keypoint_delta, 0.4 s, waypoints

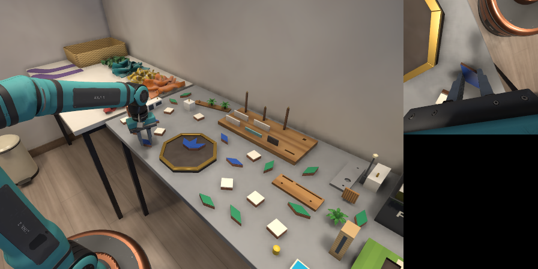R -272 609 797, 0 100 0, -89 0 -46, 28. Base. Camera 637, -3 59 81, 100 5 0

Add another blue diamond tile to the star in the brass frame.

R600464464496500503509500499 B500500500
